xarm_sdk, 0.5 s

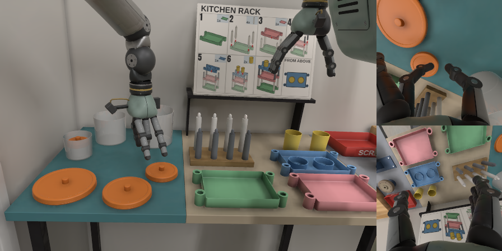R 404 75 313, 0 0 -100, 0 100 0, 126, tips 0 -75 145, 23 74 147, 0 74 147, -23 74 147. L 322 491 82, -3 -1 -100, 79 62 -3, 21, tips 0 21 145, 23 -102 129, 0 -18 146, -23 -102 129. Base. Camera -333 287 400, 93 10 -35, 13 -99 5
right.set_servo_cartesian([403.6, 75.2, 313.0, -179.8, -0.1, -180.0])
right.set_gripper_position(850)
right.move_thumb(0.0, -75.3, 145.1)
right.move_index(23.0, 73.6, 146.7)
right.move_middle(0.0, 73.6, 146.7)
right.move_ring(-23.0, 73.6, 146.7)
left.set_servo_cartesian([321.9, 490.8, 81.8, -178.3, -0.5, 128.0])
left.set_gripper_position(144)
left.move_thumb(0.0, 20.8, 145.1)
left.move_index(23.0, -102.1, 129.2)
left.move_middle(0.0, -18.4, 146.2)
left.move_ring(-23.0, -102.3, 129.0)
base.move(0.0, 0.0, 0.0)

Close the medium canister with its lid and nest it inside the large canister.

right.set_servo_cartesian([403.6, 75.4, 313.0, -179.9, 0.0, -180.0])
left.set_servo_cartesian([309.8, 429.6, 63.2, -178.1, 0.0, 120.0])
left.set_gripper_position(143)
left.move_thumb(0.0, 20.9, 145.1)
left.move_index(23.0, -102.2, 129.1)
left.move_middle(0.0, -18.5, 146.2)
left.move_ring(-23.0, -102.2, 129.1)
base.move(0.0, -0.1, 0.0)
